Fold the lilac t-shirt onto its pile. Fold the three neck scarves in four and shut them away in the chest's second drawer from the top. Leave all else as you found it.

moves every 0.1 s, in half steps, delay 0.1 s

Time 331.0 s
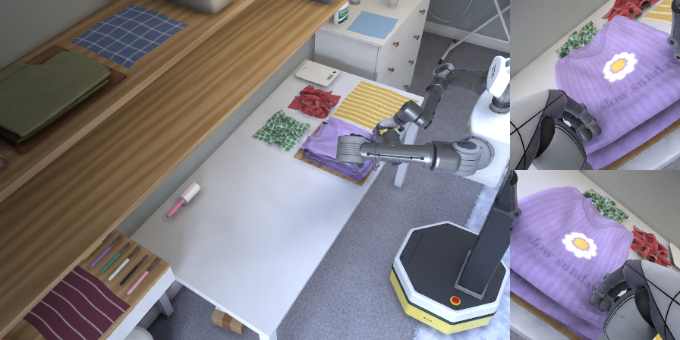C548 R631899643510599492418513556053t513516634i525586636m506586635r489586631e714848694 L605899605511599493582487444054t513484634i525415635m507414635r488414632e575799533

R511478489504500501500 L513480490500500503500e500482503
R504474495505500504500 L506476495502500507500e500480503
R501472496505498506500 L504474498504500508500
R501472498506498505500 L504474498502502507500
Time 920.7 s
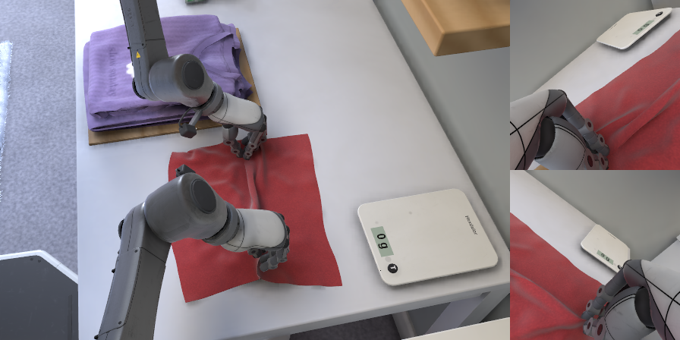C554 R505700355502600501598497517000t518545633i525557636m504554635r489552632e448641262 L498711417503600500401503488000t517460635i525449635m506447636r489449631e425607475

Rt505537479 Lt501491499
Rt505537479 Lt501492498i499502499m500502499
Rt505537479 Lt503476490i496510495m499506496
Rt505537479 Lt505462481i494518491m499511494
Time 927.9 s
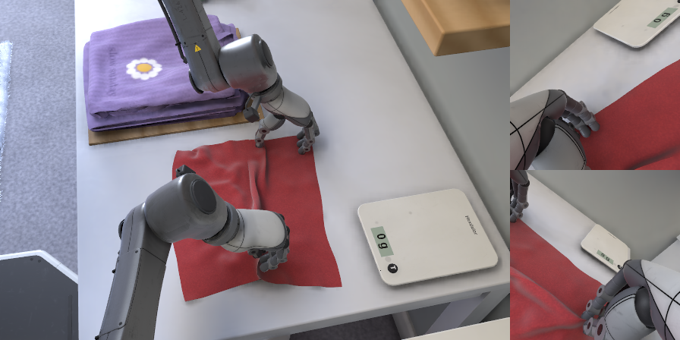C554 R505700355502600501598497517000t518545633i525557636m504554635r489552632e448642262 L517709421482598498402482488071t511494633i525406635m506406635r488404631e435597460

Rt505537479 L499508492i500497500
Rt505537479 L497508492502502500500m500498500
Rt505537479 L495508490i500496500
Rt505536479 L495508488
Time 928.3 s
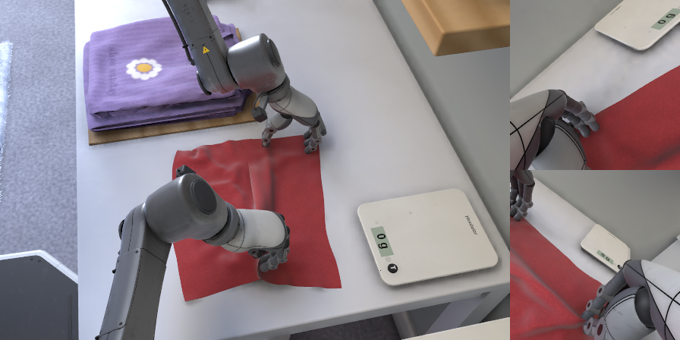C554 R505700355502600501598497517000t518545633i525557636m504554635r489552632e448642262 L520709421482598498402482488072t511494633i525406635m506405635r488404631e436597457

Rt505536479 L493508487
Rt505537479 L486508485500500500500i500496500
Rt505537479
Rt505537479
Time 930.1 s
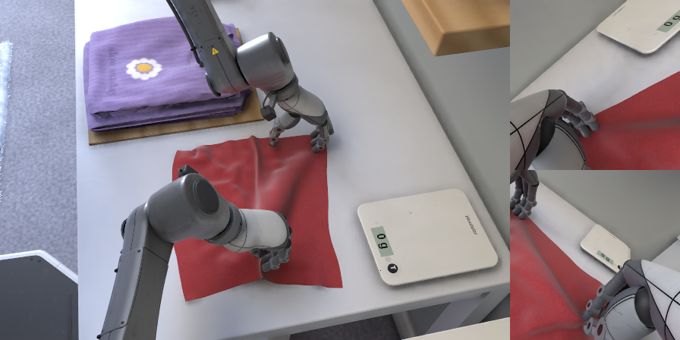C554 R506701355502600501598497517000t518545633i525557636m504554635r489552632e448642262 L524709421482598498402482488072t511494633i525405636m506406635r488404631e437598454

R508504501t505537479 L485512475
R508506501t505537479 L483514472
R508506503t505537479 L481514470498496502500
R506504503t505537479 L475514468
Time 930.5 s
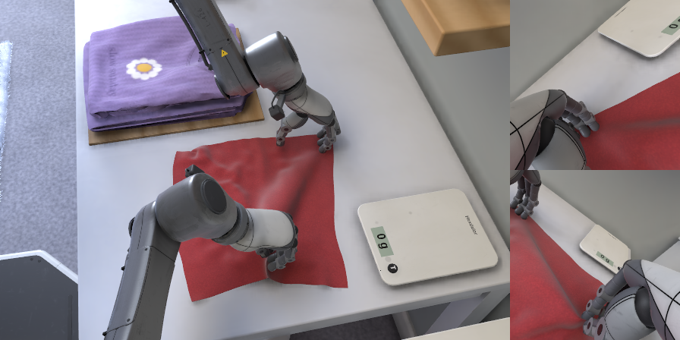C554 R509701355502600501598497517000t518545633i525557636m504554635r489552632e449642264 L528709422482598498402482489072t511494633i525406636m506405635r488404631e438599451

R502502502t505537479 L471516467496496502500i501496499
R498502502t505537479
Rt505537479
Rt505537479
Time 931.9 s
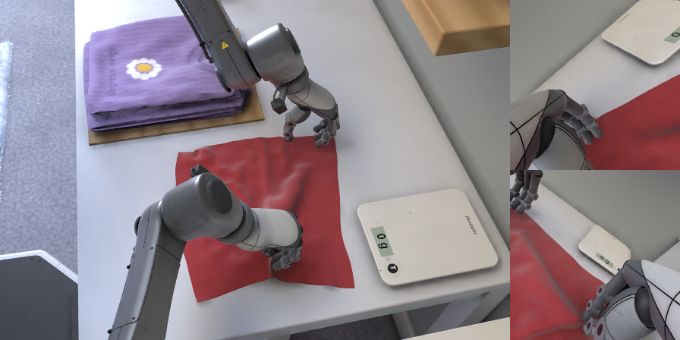C554 R510701356502600501598497517000t518545633i525557636m504554635r489552632e449641264 L527704422483599499402483489043t514479634i525420635m507419636r489419631e437595454

Rt505537479 L444500487503504492500t500496499i500503499m500503499
Rt505537479 L447500489501502494500t500501500i500501500m500501500r500500501
Rt505537479 L449500491502504496500t500501500r500500501
Rt505537479 L451504493504506496500t500492499i499504500m500503500
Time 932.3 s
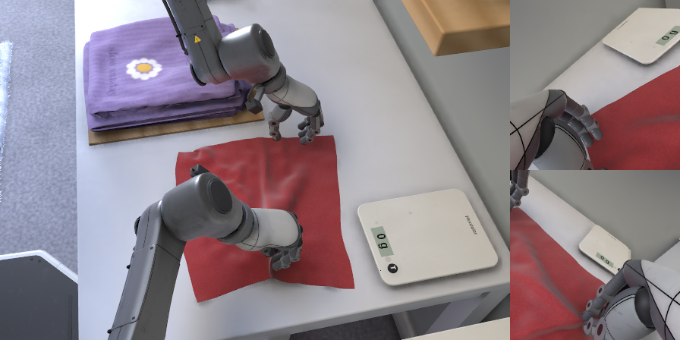C554 R510701356502600501598497517000t518545633i525557636m504554635r489552632e449642264 L520702421490600499401490487037t514476634i525423635m507423635r489422631e433595463

Rt505537479 L451508495502504496500t500500501i499500500m500501500r500501500
Rt505537479 L449512495500502498500t500500501i500499500m500499500
Rt505537479 L453512495502502496500
Rt505537479 L458510498502502496500m500499500e511534485
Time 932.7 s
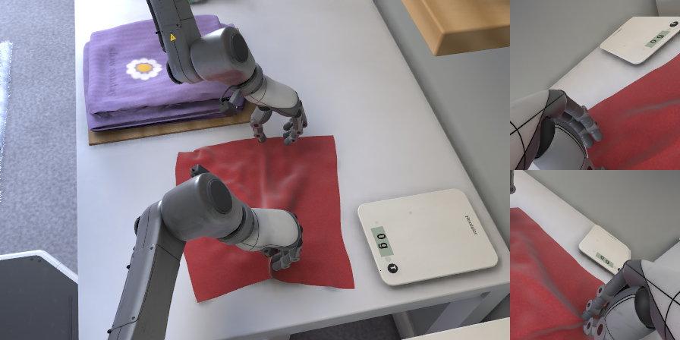C554 R510701356502600501598497517000t518545633i525557636m504554635r489552632e449642264 L511701419496600500401496490035t514475634i524424635m507424635r489422632e429597470

Rt505537479 L457512496502502496500e512532483
Rt505537479 L464510498502500496500
Rt505537479 L470512499
Rt505537479 L482508500500502500500
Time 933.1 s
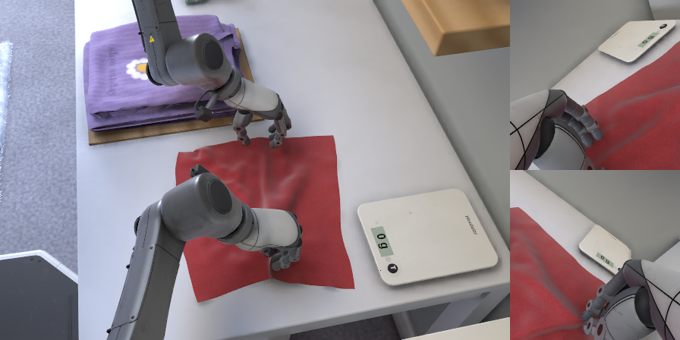C554 R510702356502600501598497517000t518545633i525557636m504554635r489552632e449641264 L504702418501600500400501491036t514476635i525423635m507423636r489422632e426599474

Rt505537479 L490506499
Rt505537479
Rt505537479 L494504501
Rt505537479
Rt505537479
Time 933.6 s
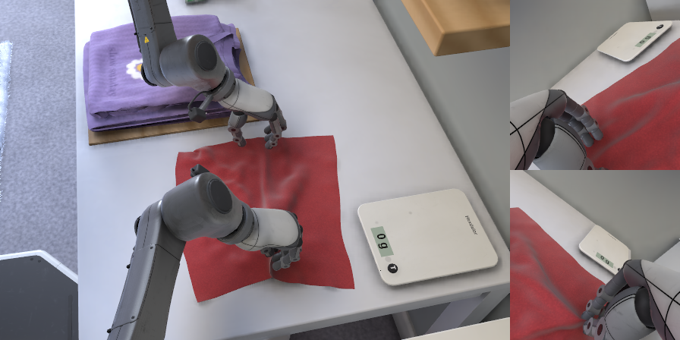C554 R510701356502600501598497517000t518545633i525557636m504554635r489552632e449641264 L503702417501600500400501492036t514476635i525423635m507423636r489422632e425600475

Rt505537479
Rt505537479 L492506503
Rt505537479
Rt505537479
Rt505537479
Rt505537479
Rt505537479 L494508501
Rt505537479 L492512501
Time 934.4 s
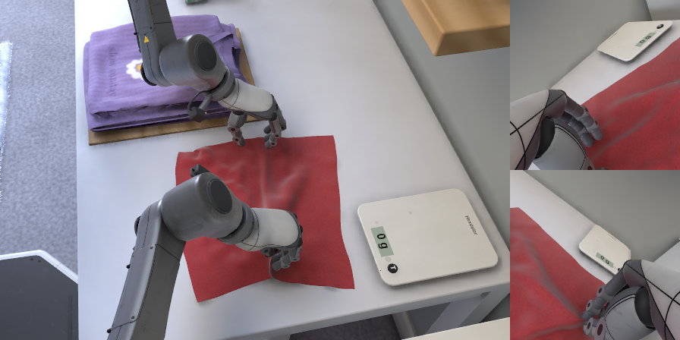C554 R510701356502600501598497517000t518545633i525557636m504554635r489552632e449641264 L503702418501600500400501492036t514476635i525423635m507423636r489422632e425600475

Rt505537479 L490516501
Rt505537479 L490520501
Rt505537479 L488524501
Rt505537479 L488526499
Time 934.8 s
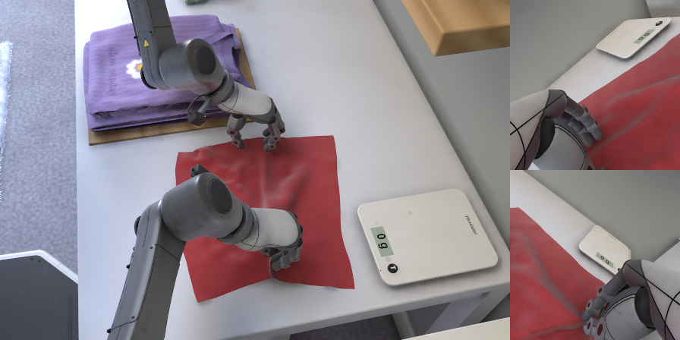C554 R510701356502600501598497517000t518545633i525557636m504554635r489552632e449641264 L502705418501600500400501492036t514476635i525423635m507423636r489422632e425602475

Rt505537479 L490526499
Rt505537479 L490526501
Rt505537479 L492526501
Rt505537479 L494520501
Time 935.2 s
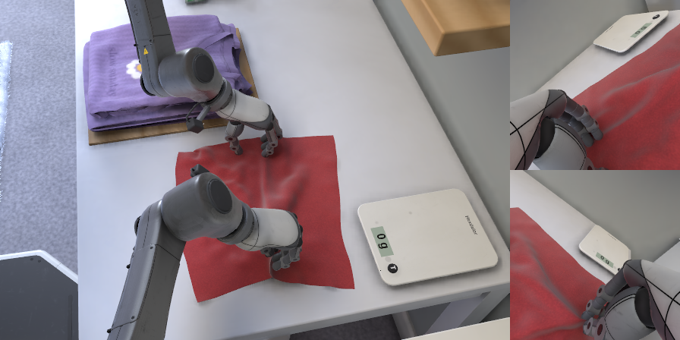C554 R510701356502600501598497517000t518545633i525557636m504554635r489552632e449641264 L501710418501600500400501492036t514476635i525423635m507423636r489422632e425606475

Rt505537479 L492516501
Rt505537479 Lt500500499
Rt505537479
Rt505537479
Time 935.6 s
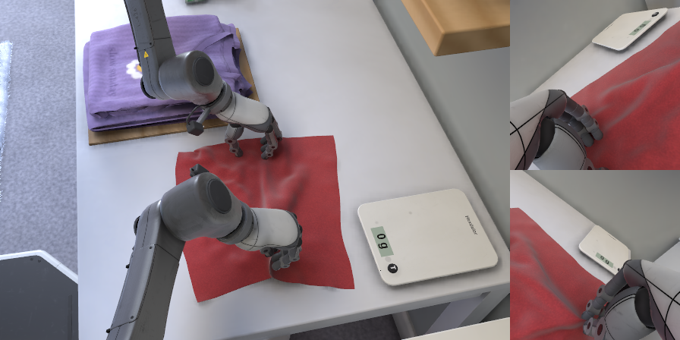C554 R510701356503600501598497517000t518545633i525557636m504554635r489552632e449641264 L501711418501600500400501492036t514475634i525423635m507423635r489422632e425608475

Rt505537479
Rt505537479 Lt500499500i500502500m500503500r500504499
Rt505537479 Lt501495501i500506500m500505500r500506499
Rt505537479 Lt501492501i500504500m500505500
Rt505537479 Lt501491500i500504500m500505500r500504500
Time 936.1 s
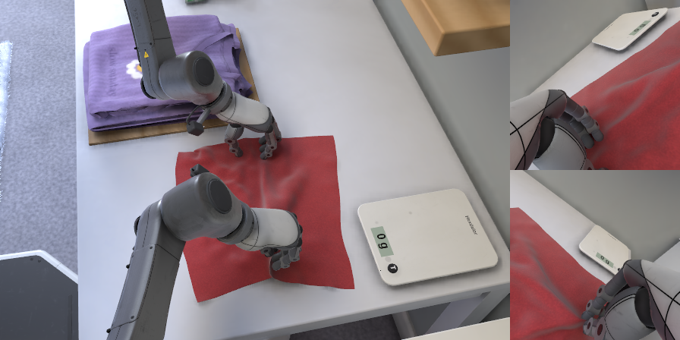C554 R510701356502600501598497517000t518545633i525557636m504554635r489552632e449641264 L501711417501600500400501492032t514475634i525427635m507427635r489427631e425608475

Rt505537479 Lt501494500i500504500m500505500r500504500
Rt505537479 Lt501493499i500504500
Rt505537479 Lt502484496i499506498m500503499r500505500
Rt505537479 L496512502502498500500t503469490i498513496m500507497r500505500
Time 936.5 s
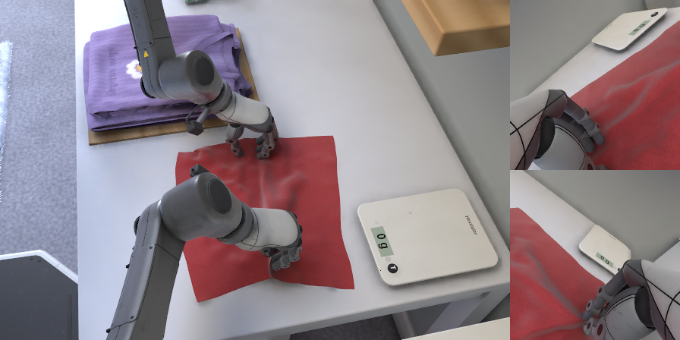C554 R510701356502600501598497517000t518545633i525557636m504554635r489552632e449641264 L501711417501600500400501492024t515473635i525432635m507432635r489431631e425608475

Rt505537479 Lt504466487i498515495m500508497
Rt505537479 Lt501482493i499509497r500502500
Rt505537479 Lt500491497i500506499m500502500r500502500
Rt505537479 Lt499497499i500504499m500499501r500503500
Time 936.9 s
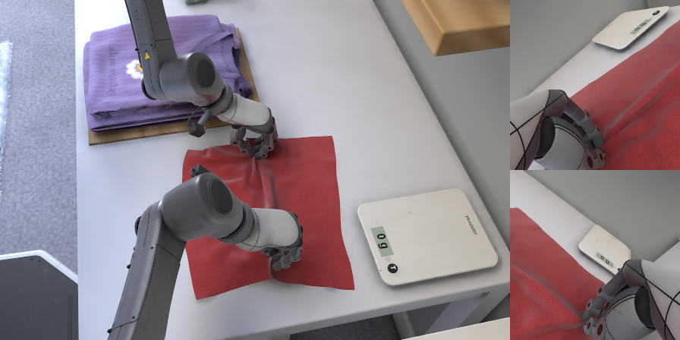C554 R510701356502600501598497517000t518545633i525557636m504554635r489552632e449641264 L501712418501600500400501491000t519452630i524438633m507440632r489436631e425608475

Rt505537479 L492506501t499501501i500502500m500499502r500503500
Rt505537479 Lt498503501i500501500r500503500
Rt505537479 Lt498504502i500500501m500499501
Rt505537479 Lt499504502r500502500
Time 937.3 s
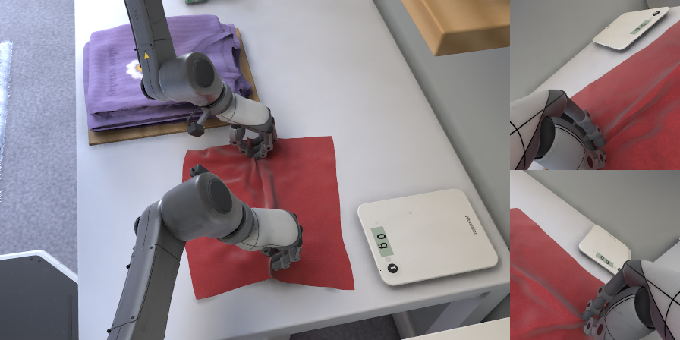C554 R510701356502600501598497517000t518545633i525557636m504554635r489552632e449641264 L501711417501600500400501491000t518454631i524439634m507439634r489440631e425608475

Rt505537479 Lt499504502i501499501
Rt505537479
Rt505537479 Lt499503501r500501500
Rt505537479 Lt500496499i500502500m500502500
Rt505537479 Lt501483493i498509496m500506498
Rt505537479 Lt503470485i497517493m499510496r500501500
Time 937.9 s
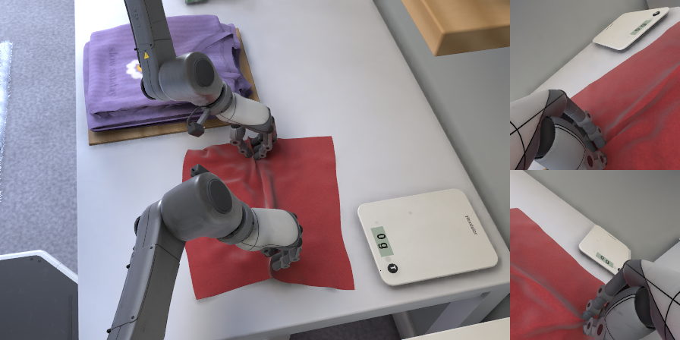C554 R510701356502600501598497517000t518545633i525557636m504554635r489552632e449641264 L501711417502600500400502491000t518455633i525440634m507439634r489442631e425608475

Rt505537479 Lt504468482i497519491m499510496
Rt505537479 Lt504468482
Rt505537479 Lt504468482i497521491r500501500
Rt505537479 Lt504469482m500508496r500502500
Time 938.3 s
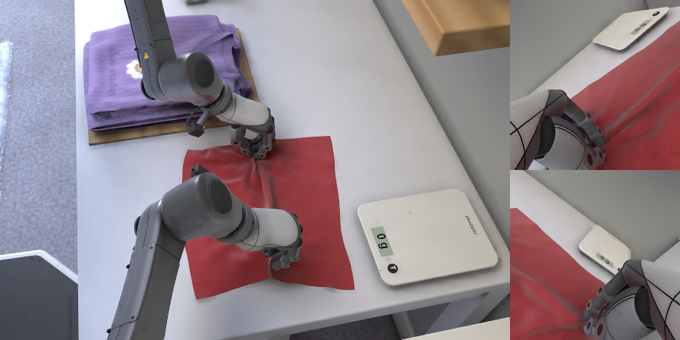C554 R510701356502600501598497517000t518545633i525557636m504554635r489552632e449641264 L501711417502600500400502491000t518452632i525440634m506444633r489443631e425608475

Rt505537479 Lt504468481
Rt505537479 Lt504468481i500521490
Rt505537479 Lt504468482
Rt505537479 Lt504468482
Rt505537479 Lt504468482i500522490r500501500
Rt505537479 Lt504468481
Rt505537479 Lt504468481
Rt505537479 Lt504469481
Rt505537479 Lt504469481m500509496
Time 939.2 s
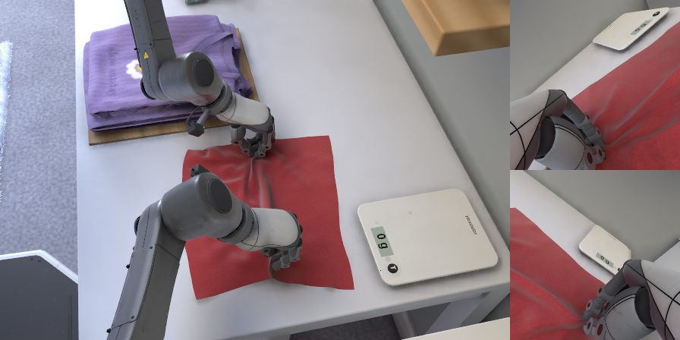C554 R510701356502600501598497517000t518545633i525557636m504554635r489552632e449641264 L501711418502600500400502491000t518451632i523440635m506444633r489446631e425608475

Rt505537479 Lt504469481
Rt505537479 Lt504468481
R494502501t505537479 L492504501t504468482e524512463
R494500501t505537479 L492500501t504468482
R492498501t505537479 L494490501t504468481
R490496501t505537479 L494482501t504468481i498523489r500501500
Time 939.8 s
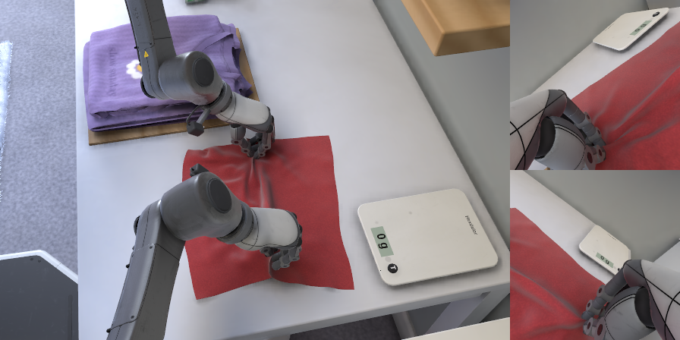C554 R510701356502600501599497517000t518545633i525557636m504554635r489552632e449641264 L501711417501600500400501491000t519451632i523440635m507444634r489446631e425607474

R490494501500502500500t505537479 L492478501t504468481
R492492499t505537479 L492480501t504468481
R494494499498502500500t505537479 L492482501502498502500t504468481i498523489
R494494501t505537479 L492480501t504468481
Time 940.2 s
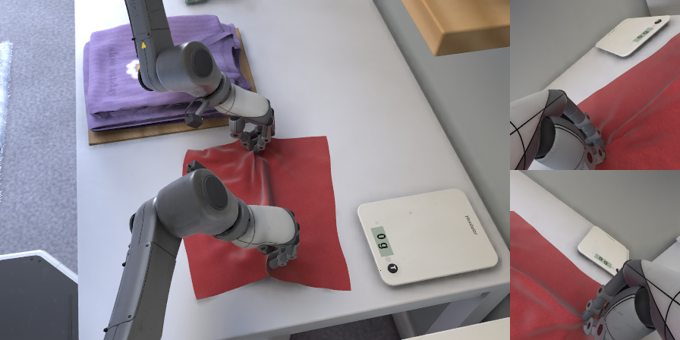C554 R509699356503600501599497516000t518545633i525557636m504554635r489552632e449641264 L501705417501600500400501491000t518451632i523440635m507444634r489446631e425603475

R492494501t505537479 L492480501500498502500t504468481
R492494501498502502500t505537479 L490482501t504468481
R492494501t505537479 L490480501502498500500t504468481e521498472
R492494501t505537479 L492480501t504468481e523494470
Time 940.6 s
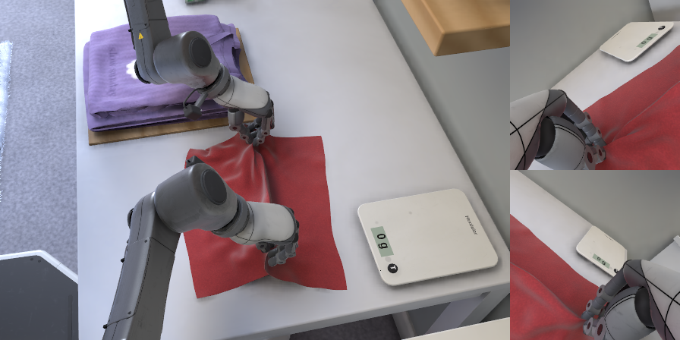C554 R508697356502600501599498514000t518545633i525557636m504554635r489552632e450640264 L500700417501600500401501489000t519451632i524440635m507444634r489446631e424599476

R492496499t505537479 L492486501502498502500t504468481
R494498499t505537479 L492492501t504468481
R494500501498502500500t505537479 L494496501t504468481
R496500500t505537479 Lt504468481
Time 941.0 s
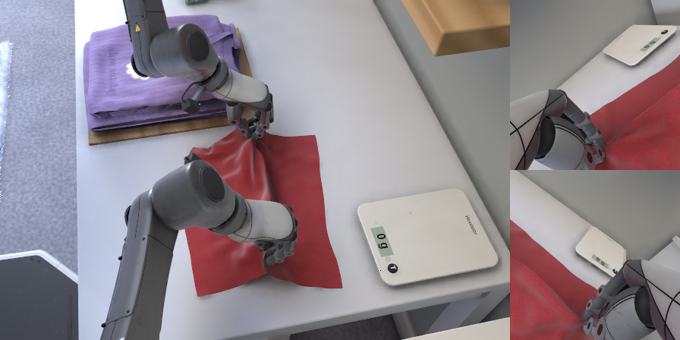C554 R508696356502600500599498514000t518545633i525557636m504554635r489552632e450639264 L500696417501600500401501488000t519451632i524440635m507444634r489446631e424594476

R496502500t505537479 Lt504468481
Rt505537479 Lt504468481
Rt505537479 Lt504468481
R496496500t505537479 L492498499t504468481
R496486500500498500500t505537479 L492488499500498500500t504468481
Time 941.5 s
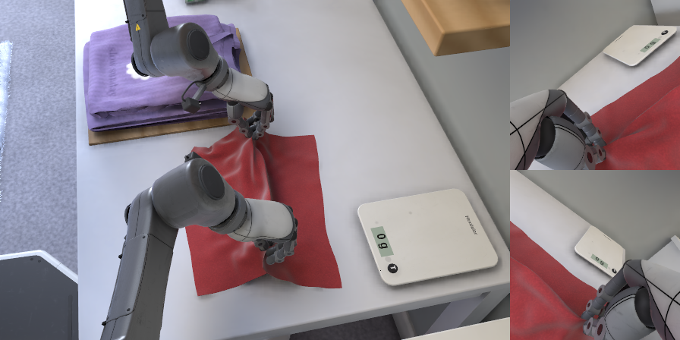C554 R508696356502600500599498513000t518545633i525557636m504554635r489552632e450639264 L500695417501600500401501488000t519451632i524440635m507444634r489446631e424594476

R494476499t505537479e519484524 L492478501t504468481
R494468499t505536479 L490470501502498502500t504468481
R496462498t505536479 L490464499502498502500t504468481
R496462498t505537479 L490464499t504468481
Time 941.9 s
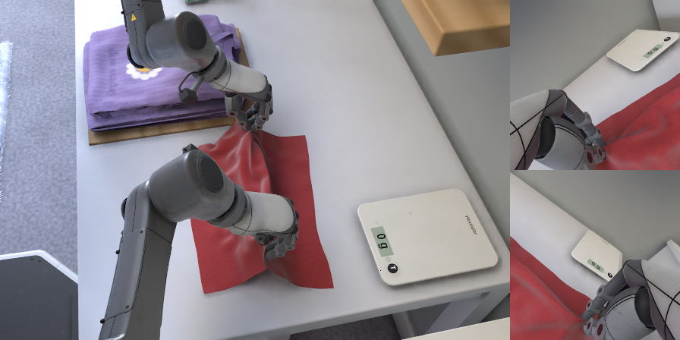C554 R508689355502600500599498514000t518545633i525557636m504554635r489552632e451635263 L499689417501600500401502487000t519451632i524440635m507444634r489446631e423590477

R498462498t505537479 L490464499502498502500t504468481
R496462500498498502500t505537479 L490466501t504468481e519486472
R496462498t505536479 L492464499500498500500t504468481e519486472
R496462498500498500500t505536479 L490464499500496500500t504468481
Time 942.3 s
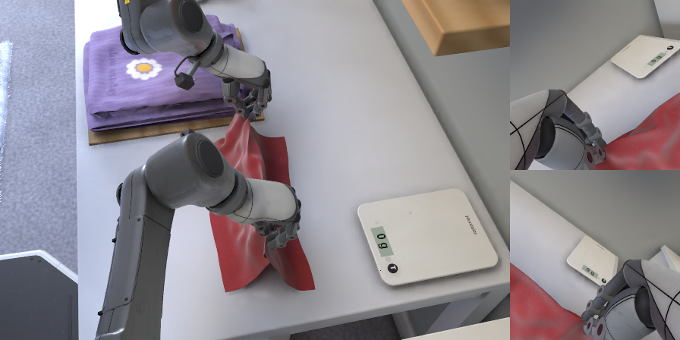C554 R508680355501600500599499515000t518545633i525557636m504554635r489552632e452631262 L498680417501600500401501486000t519451632i524440635m507444634r489446631e422583477

R488464499t505537479 L482468498t504468481
R478468496t505537479 L474472497t504468481
R472470497498498502500t505536479 L470476497502500504500t504468481
R472472497t505536479 L469476495502498504500t504468481
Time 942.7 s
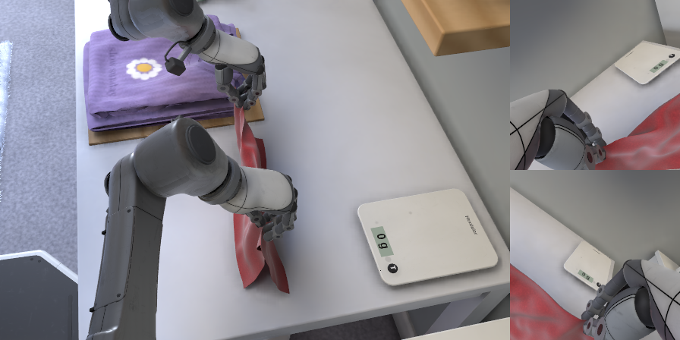C554 R505672354502600500599498516000t518545633i525557636m504554635r489552632e453626261 L495672416502600500401502484000t519451632i524440635m507444634r489446631e419577478

R473472495t505536479e514482517 L469474495t504468481
R471472495498498502500t505537479e512486515 L467474495t504468481
R468478497t505536479e510496517 L465480495500498502500t504468481
R463488496t505536479e508502515 L463490494t504468481
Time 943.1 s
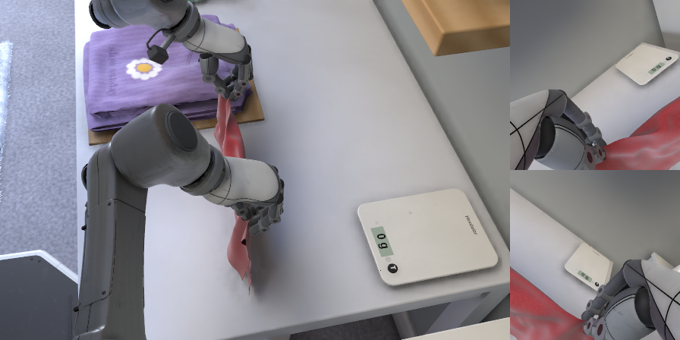C554 R500666353501600500599499517000t518545633i525557636m504554635r489552632e453622258 L489665415501600500401501483000t519451632i524440635m507444634r489446631e416572480

R461496496t505536479 L459498494t504468481
R457500496t505536479 L457500494t504468481e515510488
R455502494t505536479 L455504492t504468481e517510486
R455502494t505536479 L455504492t504468481e517512488
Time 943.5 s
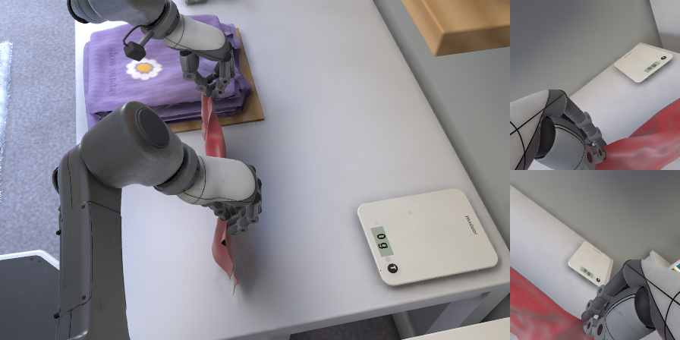C554 R490664351501600500599499517000t518545633i525557636m504554635r489552632e452622256 L480664414501600500402501483000t519451632i524440635m507444634r489446631e414570481

R455502496t505536479 L455504494t504468481
R455502496t505536479 L455504494t504468481
R457502496t505536479 L455506492t504468481
R457502496t505536479 L455504492t504468481
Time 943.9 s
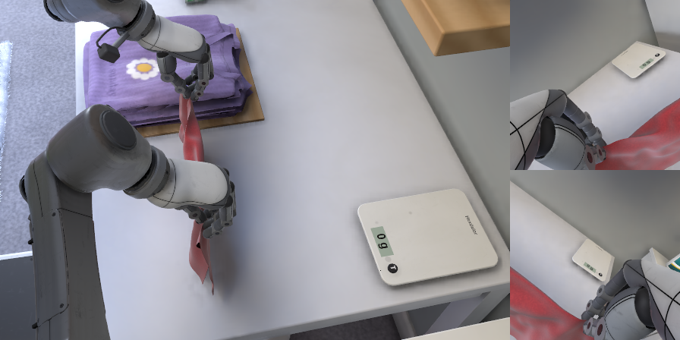C554 R483664350501600500598499517000t518545633i525557636m504554635r489552632e451623255 L472664413501600500402501483000t519451632i524440635m507444634r489446631e413570482

R455502496t505536479 L455504492t504468481
R455502496t505536479 L457504492t504468481e513508491
R464502498t505536479 L463506494t504468481e515500484
R472502501t505536479e501522512 L473506493t504468481e516496482
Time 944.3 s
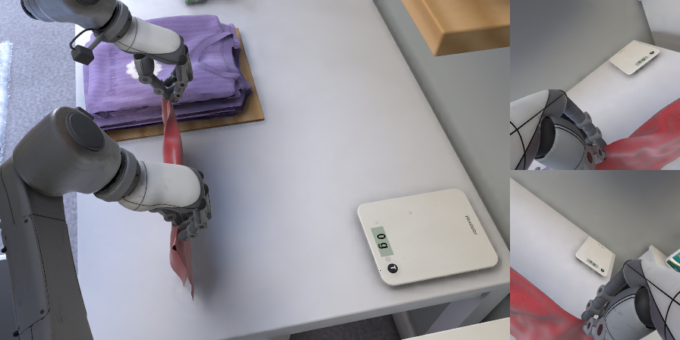C554 R474664349501600500599499517000t518545633i525557636m504554635r489552632e450625255 L463664411501600500402501483000t519451632i524440635m507444634r489446631e412571483

R476500504t505536479e501522512 L483506494t504468481e517498484
Rt505536479 L485506493500502504500t504468481
R480498506t505536479 Lt504468481
Rt505536479 Lt504468481
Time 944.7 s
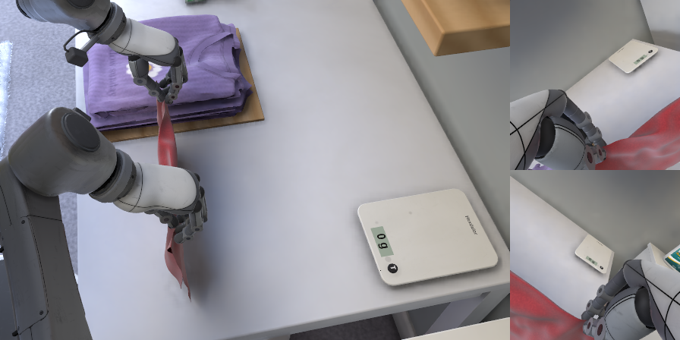C554 R474664348500600499599500516000t518545633i525557636m504554635r489552632e450628256 L462664411500600500402500482000t519451632i524440635m507444634r489446631e413569482

Rt505536479 Lt504468481
Rt505536479 Lt504468481
Rt505536479 L487504495t504468481
Rt505536479 L483506494t504468481
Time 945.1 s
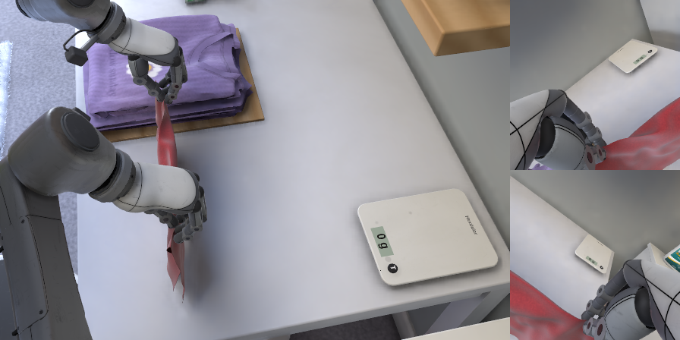C554 R474664348500600499599500516000t518545633i525557636m504554635r489552632e450628256 L462664411500600500402500482000t519451632i524440635m507444634r489446631e413568482

Rt505536479 L481506490t504468481e517506486
Rt505536479 L479506490t504468481e515504486
Rt505536479 Lt504468481
Rt505536479 Lt504468481
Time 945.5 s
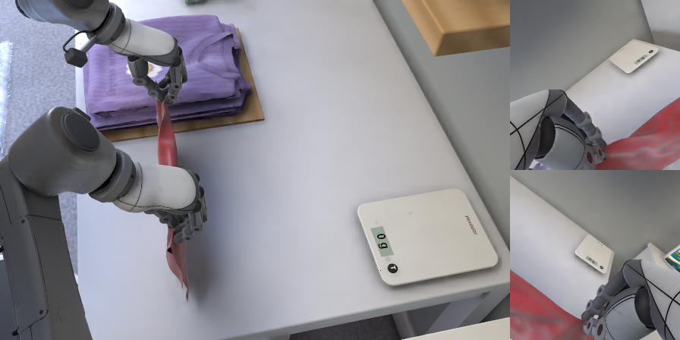C554 R474665348500600499599500516000t518545633i525557636m504554635r489552632e450628256 L462664411501600500402501482000t519451632i524440635m507444634r489446631e413568481

Rt505536479 Lt504468481
Rt505536479 Lt504468481
Rt505536479 Lt504468481
R484500506t505536479 L483506492t504468481
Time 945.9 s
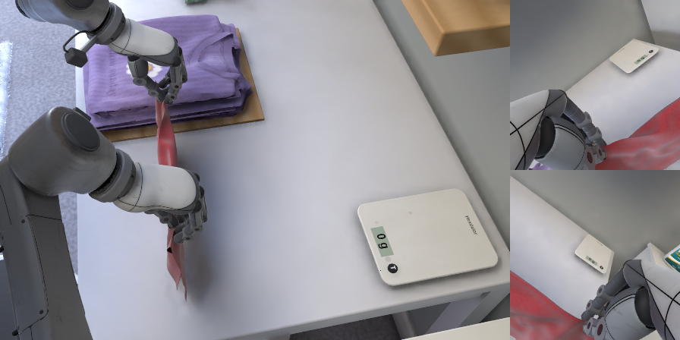C554 R474664348500600499599500515000t518545633i525557636m504554635r489552632e450628256 L462664411501600500402501482000t519451632i524440635m507444634r489446631e413568481

R488502505t505536479e502492502 L487506495t504468481e510520497
R496504504t505536479e504484500 L496508498t504468481e508530503
R506506503t505536479e506484501 L506510501502500500500t504468481e514532501
R515512505t505536479e504494504 L515514505t504468481e516528494
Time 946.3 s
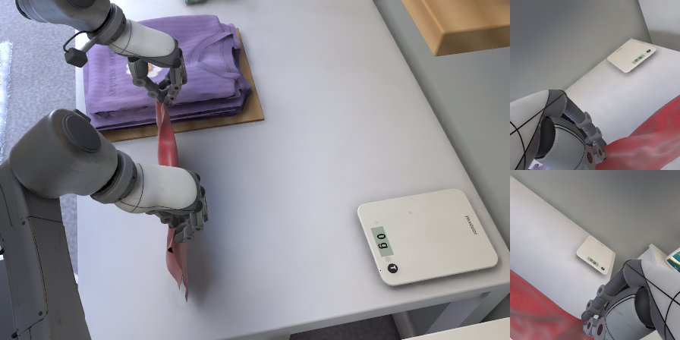C554 R474665349500600500598500517000t518545633i525557636m504554635r489552632e450626255 L462665411499600500401499483000t519451632i524440635m507444634r489446631e413570482

R518518502t505536479 L519518504t504468481e519522490
R514522503500500502500t505536479 L514524503500500500500t504468481e519522490
R508524503500500502500t505536479 L508526501500500502500t504468481
R504524504t505536479 L504524502500500502500t504468481
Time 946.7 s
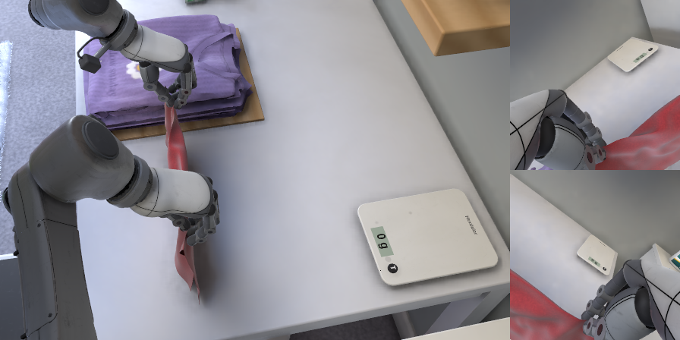C554 R478668349499600500598501518000t518545633i525557636m504554635r489552632e450625254 L466668412499600500401499483000t519451632i524440635m507444634r489446631e414573482

R502518502t505536479 L502520502t504468481
R500512502t505536479 L500516500t504468481
R496508502t505536479 Lt504468481
Rt505536479 Lt504468481
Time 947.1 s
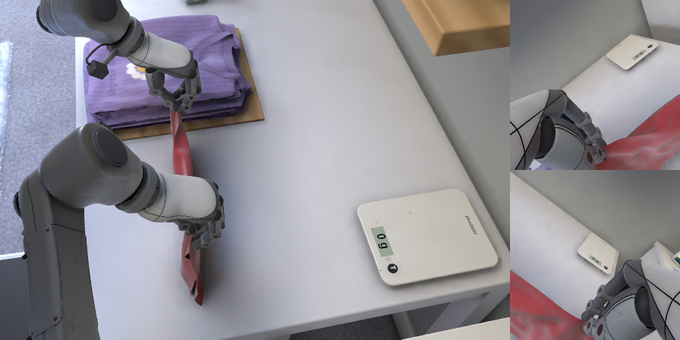C554 R479671349499600500598501517000t518545633i525557636m504554635r489552632e449627254 L467671412499600500401499483000t519451632i524440635m507444634r489446631e415576482

R494502501498500502500t505536479 Lt504468481
Rt505536479 Lt504468481
Rt505536479 L496504500t504468481
Rt505536479 Lt504468481
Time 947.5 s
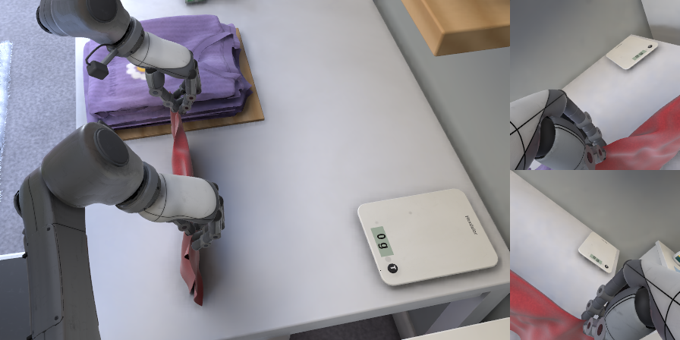C554 R479671349498600500598502517000t518545633i525557636m504554635r489552632e449627254 L467671412499600500401499483000t519451632i524440635m507444634r489446631e415576482

R496504502t505536479 Lt504468481
R500508502t505536479 L500508500500500502500t504468481
R504512504t505536479 L506514499t504468481
R511518505498500502500t505536479 L512520501500500504500t504468481
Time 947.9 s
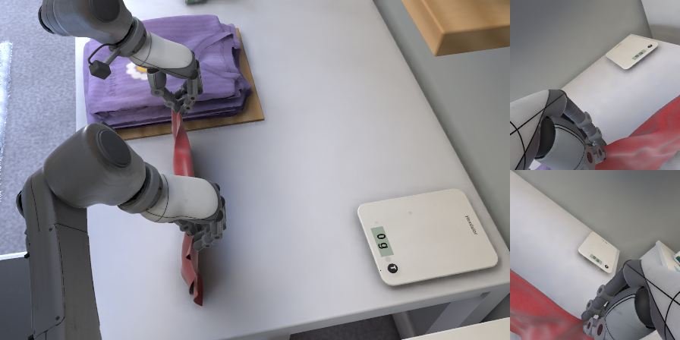C554 R480672349498600500598502517000t518545633i525557636m504554635r489552632e449628255 L468672412498600499401498483000t519451632i524440635m507444634r489446631e415576482

R517522504498500504500t505536479 L516524502t504468481
R519524504500500504500t505536479 L518526502500500504500t504468481
R520524504500500502500t505536479 L516526502t504468481
R518524502498500502500t505536479 L516526502500500504500t504468481
